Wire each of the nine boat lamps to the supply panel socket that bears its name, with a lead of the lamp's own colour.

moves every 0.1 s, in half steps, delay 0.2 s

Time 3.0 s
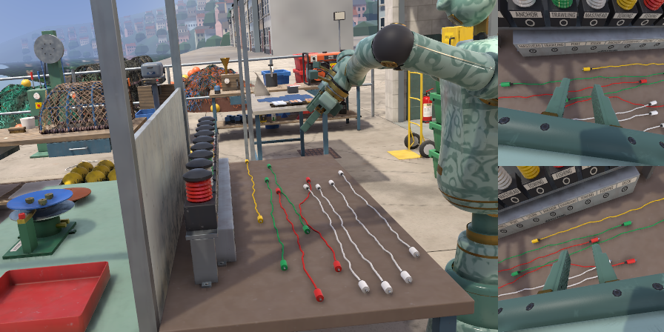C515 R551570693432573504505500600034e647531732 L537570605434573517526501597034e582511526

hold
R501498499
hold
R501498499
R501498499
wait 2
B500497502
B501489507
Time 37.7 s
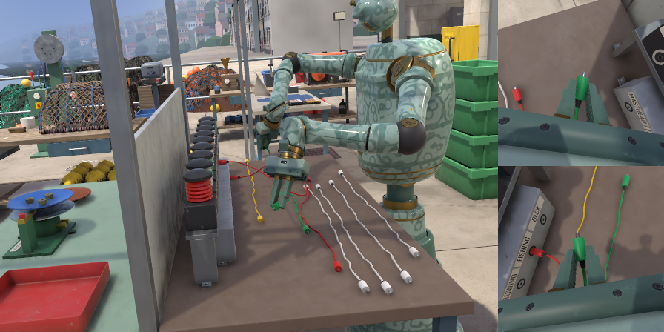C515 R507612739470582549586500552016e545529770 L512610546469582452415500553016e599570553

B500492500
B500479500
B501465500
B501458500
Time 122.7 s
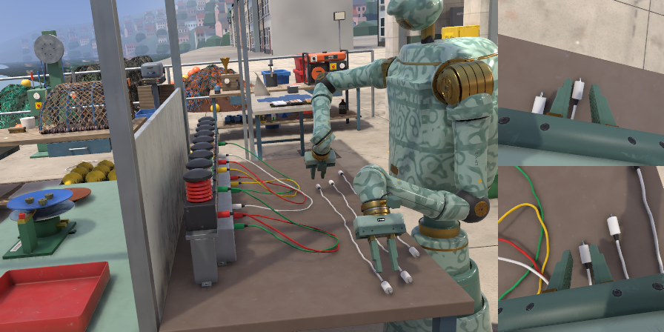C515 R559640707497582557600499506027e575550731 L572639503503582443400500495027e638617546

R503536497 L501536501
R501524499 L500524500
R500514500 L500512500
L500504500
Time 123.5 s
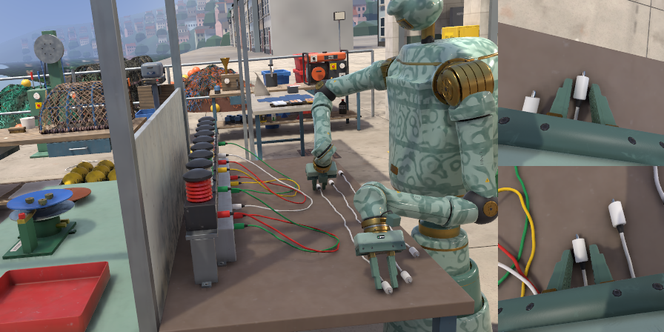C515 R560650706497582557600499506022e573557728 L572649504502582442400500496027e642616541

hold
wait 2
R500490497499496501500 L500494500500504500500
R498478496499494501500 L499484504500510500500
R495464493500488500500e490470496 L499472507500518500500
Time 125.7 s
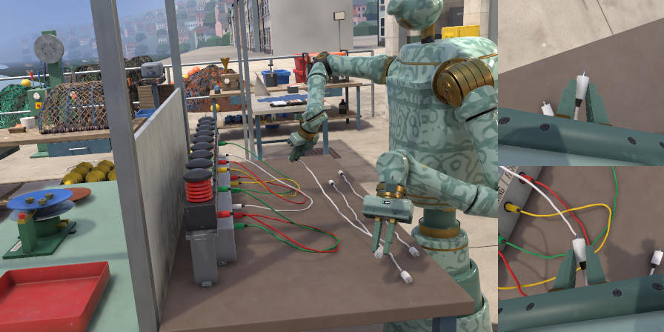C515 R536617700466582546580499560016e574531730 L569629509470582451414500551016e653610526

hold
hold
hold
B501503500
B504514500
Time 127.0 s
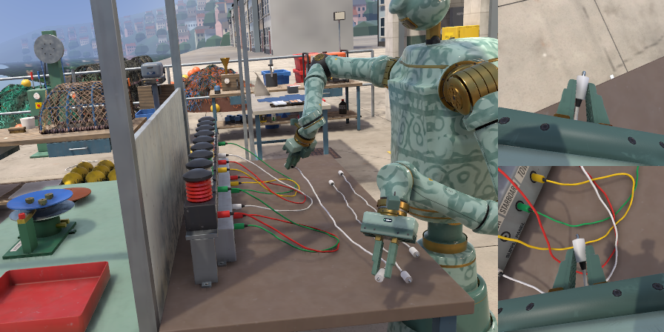C515 R529617671466582547581499559016e568531704 L562630480470582451414500552016e646610499

hold
hold
hold
hold
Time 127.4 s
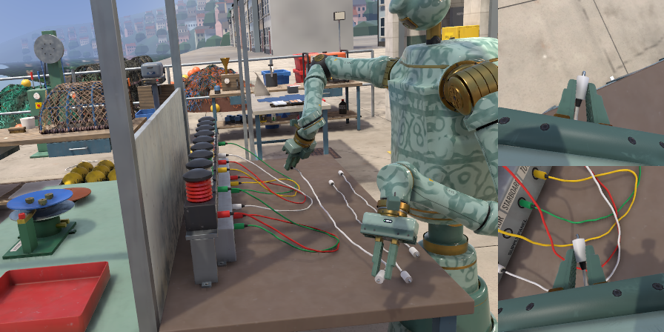C515 R529617670466582546581500559016e567531700 L562629479470582451414500552016e645610495

hold
hold
hold
hold
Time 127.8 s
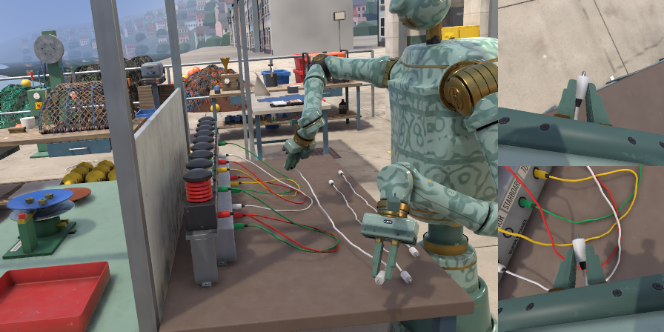C515 R529617670466582547581499559016e567531700 L562629479470582451414500552016e645610495

hold
hold
hold
hold
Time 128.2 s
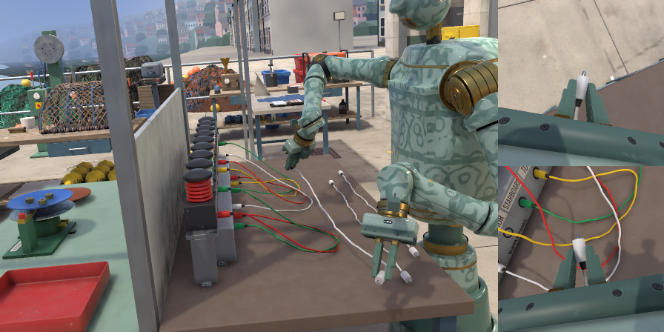C515 R529617670466582547581499559016e567531700 L562629479470582451414500552016e645610495

hold
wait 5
R494498498500496500500 L494496510500504500500
R485496492500490500500 L486494525500508500500
R475494486500484500500 L473490543500512500500
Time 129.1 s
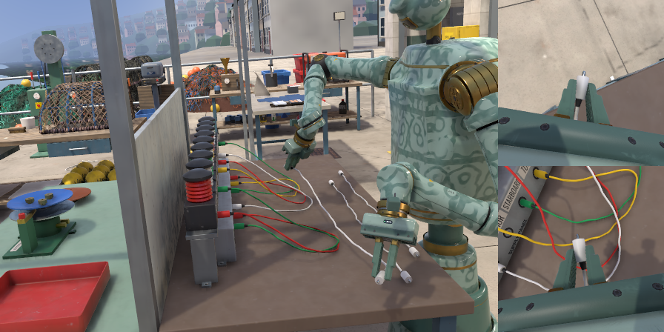C515 R529617670466582547581499559016e567531700 L562629479470582451414500552016e645610495

R466490481500478500500 L462486560500518500500
R457488476500472500500 L452482575500522500500e449516527
R453488472500468500500 L446480585500526500500e441514530
R450488469499466501500 L443480591501528501500e437514538
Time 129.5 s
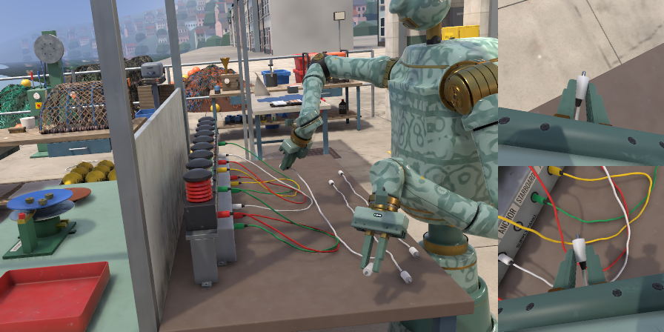C515 R524616667461582543573499568016e566530699 L556627488466582454420500559016e639613500

R449486470499466501500 L445480593501528501500e436510539
R449486470500466500500 L443480594500528500500e434506541
R450486469500466500500 L443480591500528500500e436500539
R450486469499466501500 L443478591501528501500e436496539
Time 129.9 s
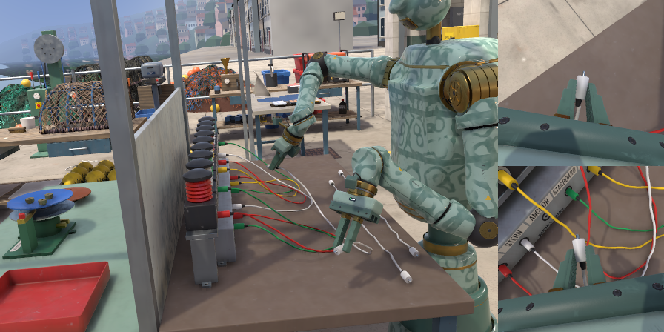C515 R513613661452582532554499584016e565529698 L544623507457582461433500574016e626616507

R450486469499466501500 L445478593503528500500e436492536
R453488469500468500500 L446480591503526500500e437488535
R450488469500468500500 L445480593501528501500e438484533
R446492471500466500500 L445480593501528501500e437482532
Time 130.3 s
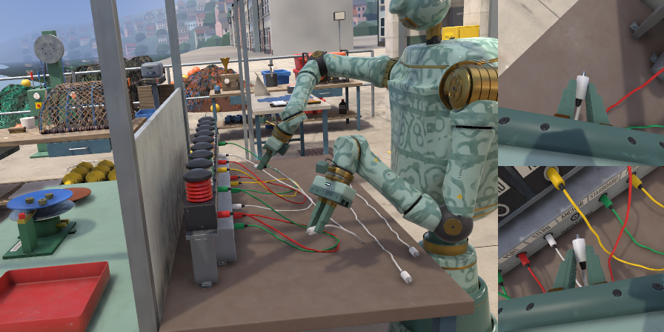C515 R502611654445582518531500595016e564528696 L531618527451582471450500586016e611615516

R443496476499468499500 L446480591500528500500e436476526
R444502482499474501500 L445490583500526500500
R448504486499478501500 L446502573501524501500
R460506491500484500500 L448524553503522500500
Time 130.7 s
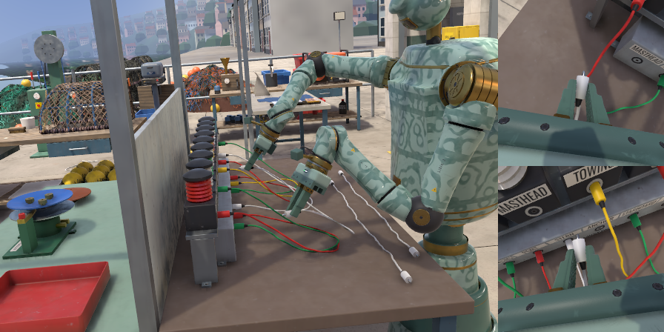C515 R490609648443582505507499600016e561528693 L519614547446582481468501595016e597611524

R474504496500490500500 L448544531503518500500
R489502498 L448562513501516501500
L451572504501514501500e476482455
L456572498501512501500
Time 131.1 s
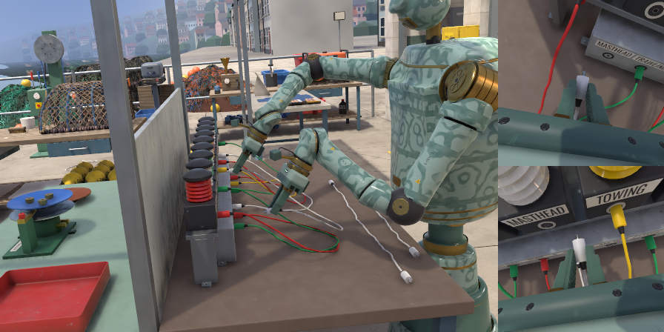C515 R481610646443582498495500600016e559530690 L509617559444582489482501598016e587606522

L464562495503510500500
L474544496503506500500
L484528497501504501500
L493514496
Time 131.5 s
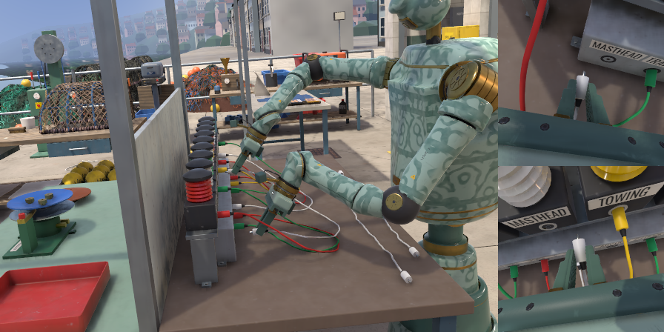C515 R480611646443582497494500600016e558530690 L497634560443582495492501600016e583602516

hold
hold
hold
R500500494 L499502507
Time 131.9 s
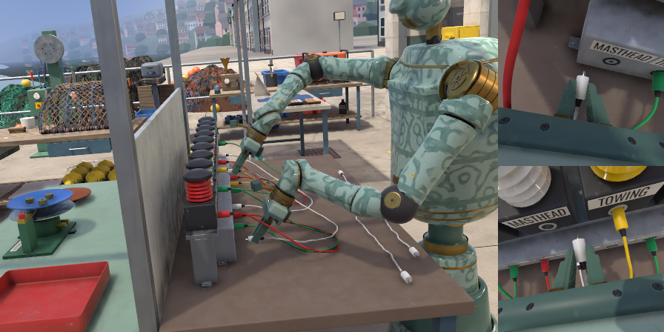C515 R480611646443582497494500600016e558530690 L495637559443582497494500600016e582601515

R498502485 L494504516
R496504472 L489506528
R492506464 L485508535
R489508461 L482508535
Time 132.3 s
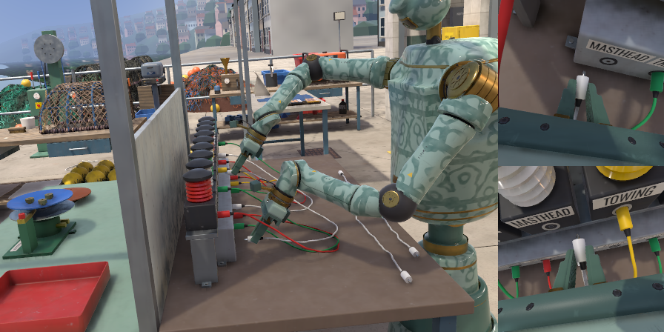C515 R480611644443582497494500600016e558531689 L494638562443582496494500600016e581601517

R488508462 L481508531
R486504471 L480504522
R485502481 L481502512
R482500490 L480498504
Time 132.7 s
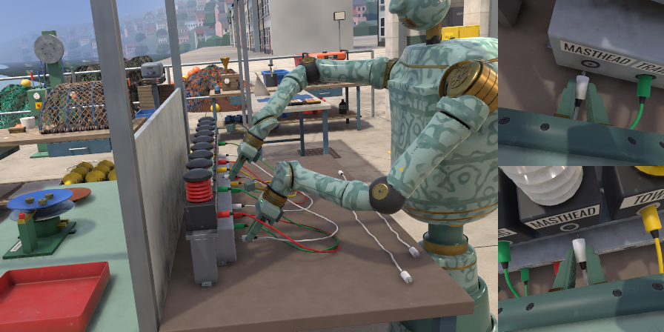C515 R477613636443582497494500600016e553532682 L490640569443582496494500600016e577598524

R483498495 L482498500
R483498498 L480498498
R480498498 L477498499
R476498497 L473498497
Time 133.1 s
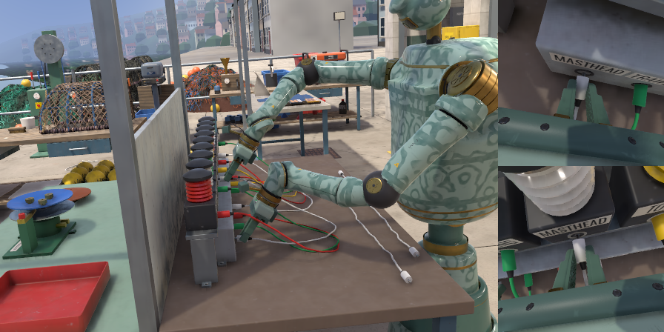C515 R473613634443582497495500600016e551533678 L486641570443582496494500600016e574596527

R472500499 L470498498
R469500499 L469498499
R469500499 L469498499
R470500498
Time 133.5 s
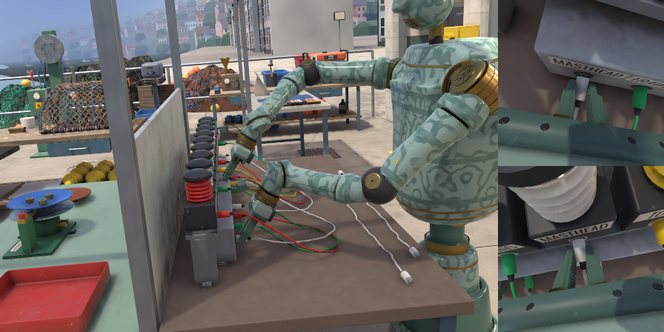C515 R471613634444583497495500600016e550534676 L485641570445583496494501600016e573594528

R469500499499500504500
hold
hold
R479502500 L486500501
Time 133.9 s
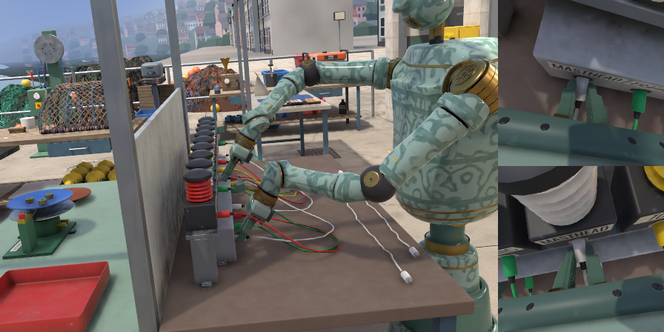C515 R471613634445583497495500600016e550534675 L484640570444583496494501600016e572593529

R492502500 L494500500e505506486
R500502500 L503500500e506506484
R507502501 L506500500e506506490
L506500500
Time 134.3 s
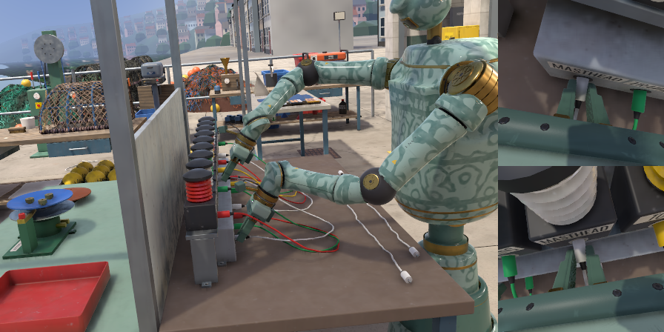C515 R471613634444583497495500600016e550534677 L484640570443582496494500600016e572594528

hold
R506500500
hold
R508500500501500499511 L507500498501500499511
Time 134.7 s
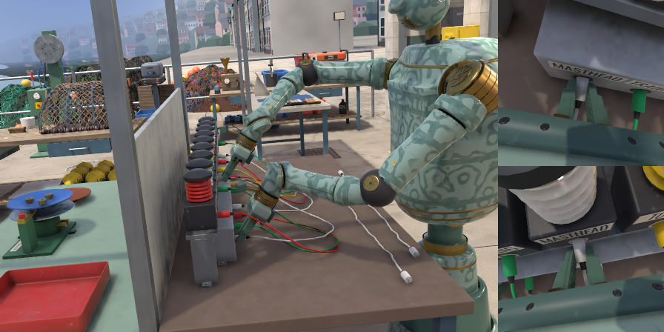C515 R471613634442582497494500600016e551534678 L484640570442582497494500600016e573594526

R506502500 L506500500
R503498500 L503496500
R504492501 L504490501
R511482502 L511482499
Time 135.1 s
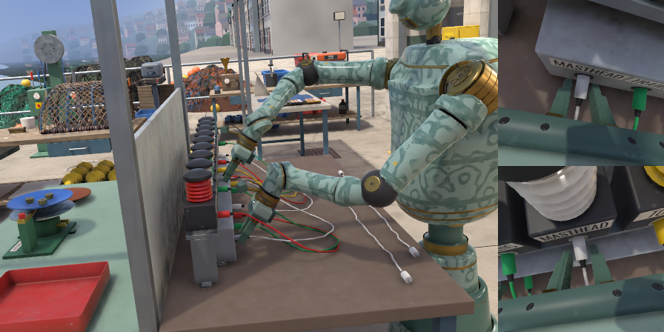C515 R472613634443582497495500600027e551534678 L485641570443582497494499600027e573595526

R524468503500506500500 L524468500500496500500
R536456505500512500500 L535452499500492500500
R546460511500520500500 L545436500499486499500
R551468518500526500500 L552426498499480499500
